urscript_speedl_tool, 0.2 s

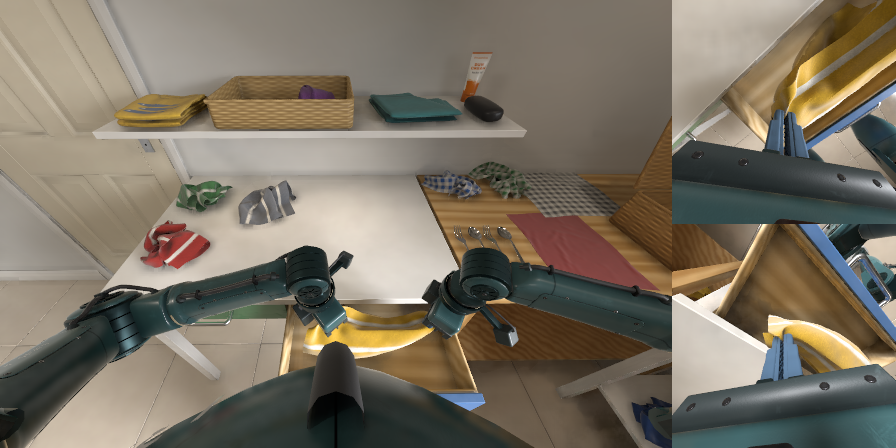R 201 499 233, -9 99 12, -60 5 -80, 2. L -24 499 237, 8 99 13, 61 5 -79, 4. Base. Head 0 43. Camera 1404, 0 68 73, 100 0 0

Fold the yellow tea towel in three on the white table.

speedl(in_tool([-0.036, -0.021, -0.128, 0.06, -0.03, -0.19]), a=5) # right
rq_move(245) # right
speedl(in_tool([0.023, -0.022, -0.130, 0.07, 0.04, 0.17]), a=5) # left
rq_move(242) # left
set_base([0.000, 0.000, 0.00])
set_head([0.00, 0.00])
